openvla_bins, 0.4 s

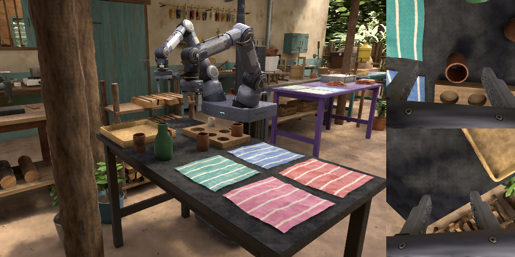R -179 -235 1739, 3 96 27, -99 6 -11, 51. L -4 -95 1260, 3 96 26, -61 -19 77, 84. Base. Camera 480, -1 -96 -27

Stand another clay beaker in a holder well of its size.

141 124 122 129 127 131 118 141 129 123 129 127 131 194 132 132 129
